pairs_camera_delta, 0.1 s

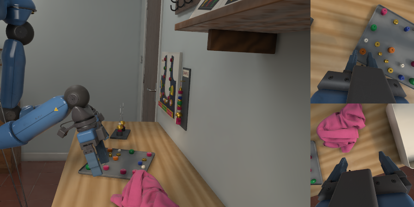R -170 192 932, 29 94 15, -3 16 -99, 94. L -254 167 1536, 52 82 23, 15 17 -97, 30. Camera 515, 5 -99 -16

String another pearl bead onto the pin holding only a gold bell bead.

R: position x=+0 y=+0 z=+0 | L: position x=+3 y=+15 z=-51 rotation rx=-0.5 ry=+1.5 rz=-0.1
